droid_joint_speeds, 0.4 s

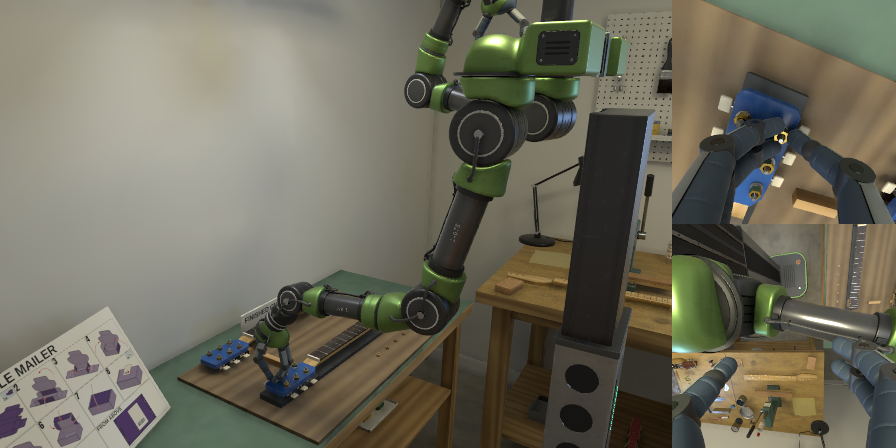R joints 14 93 114 9 104 -9, 221 -274 1747, -17 4 -98, 99 0 -17, 90, tips 0 -54 146, 12 53 147, -12 53 147. L joints 3 8 78 -10 -48 -164, 579 260 927, -1 0 -100, 97 25 -1, 3, tips 0 11 146, 12 -8 146, -12 -9 147. Torso joints 836. Base. Camera -215 1189 1672, 53 -81 -27, -84 -55 1

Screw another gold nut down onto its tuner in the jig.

[0.00, 0.00, 0.00, 0.00, 0.00, 0.00, 0.29, 0.000, 0.000, 0.000, 0.000, 0.000, 0.000, 0.000, 0.000, 0.000, -0.17, 0.11, -0.11, -0.93, -0.51, 1.66, 0.91, 0.000, 0.007, 0.001, 0.000, -0.010, 0.001, 0.000, -0.009, 0.001, 0.000, 0.000, 0.000, 0.000]
